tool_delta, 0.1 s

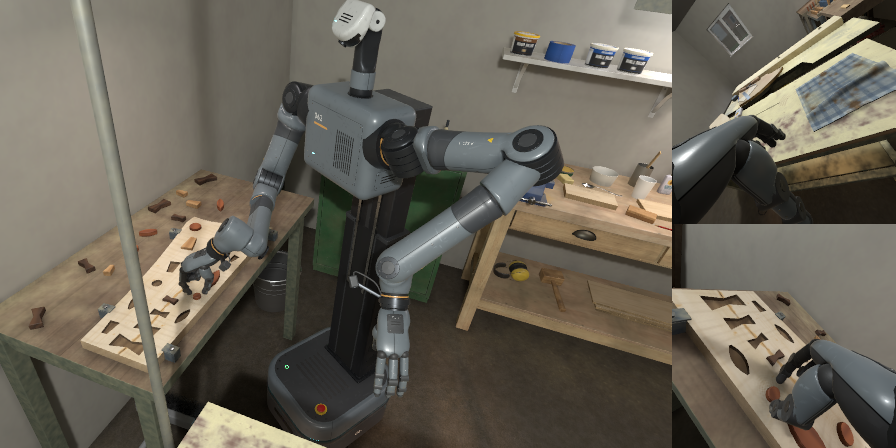R -304 829 889, 0 100 0, -100 0 2, 13, tips 17 26 123, 25 66 125, 6 45 66, -13 42 58. L 174 741 595, 0 100 0, -4 0 100, 96, tips 17 13 122, 29 -106 123, 6 -107 125, -18 -107 121. Base. Camera 1725, 6 54 84, 99 -11 0

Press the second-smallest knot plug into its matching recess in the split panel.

R496487495500500500501t499499500i500501500m500499507r500498507 L500500500 B500500500
